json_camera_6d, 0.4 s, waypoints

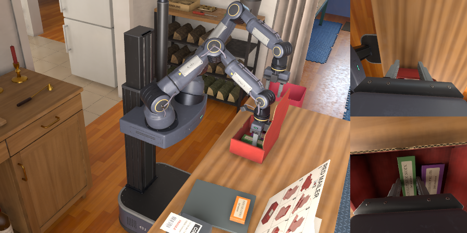R 371 113 1609, -4 83 55, 52 -46 73, 39. L 474 -115 1709, -4 83 55, 85 32 -42, 50. Base. Camera 990, 3 -83 -55
{"right": {"position": [0.371, 0.113, 1.609], "rotation": [-0.856, -0.310, 0.414, 0.516, -0.456, 0.725], "gripper": 0.039}, "left": {"position": [0.474, -0.115, 1.709], "rotation": [0.526, -0.452, 0.720, 0.849, 0.319, -0.421], "gripper": 0.050}, "base": [0.000, 0.000, 0.000]}

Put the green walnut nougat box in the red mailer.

{"right": {"position": [0.370, 0.117, 1.612], "rotation": [-0.855, -0.307, 0.419, 0.518, -0.460, 0.721], "gripper": 0.054}, "left": {"position": [0.473, -0.115, 1.709], "rotation": [0.523, -0.454, 0.721, 0.852, 0.315, -0.419], "gripper": 0.050}, "base": [0.000, 0.000, 0.000]}
